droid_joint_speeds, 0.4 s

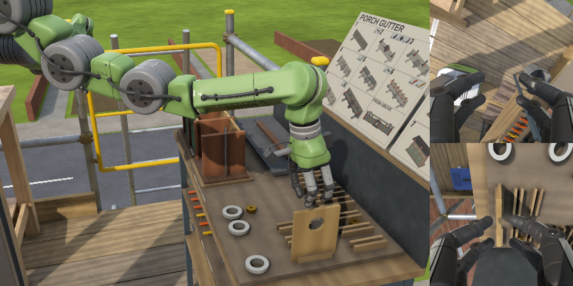R joints 42 45 19 38 148 113 22, 564 -596 186, 17 -2 -99, 17 98 1, 21, tips 18 -19 146, 18 19 147, -18 19 146, -18 -18 146. L joints 55 -5 55 58 128 138 -93, 330 560 134, 0 0 -100, 97 26 0, 46, tips 18 31 146, 18 -31 147, -18 -31 147, -18 31 147. Torso joints 848. Base. Camera 42 -1216 685, 39 82 -43, 90 -44 -2

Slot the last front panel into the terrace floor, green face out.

[0.02, 0.06, -0.11, -0.05, 0.07, -0.15, 0.12, 0.83, 0.000, 0.000, 0.000, 0.000, 0.000, 0.000, 0.000, 0.000, 0.000, 0.000, 0.000, 0.000, 0.00, -0.01, 0.01, 0.00, 0.00, 0.00, 0.00, 0.63, 0.000, 0.000, 0.000, 0.000, 0.000, 0.000, 0.000, 0.000, 0.000, 0.000, 0.000, 0.000, 0.000, 0.000, 0.000, 0.000]
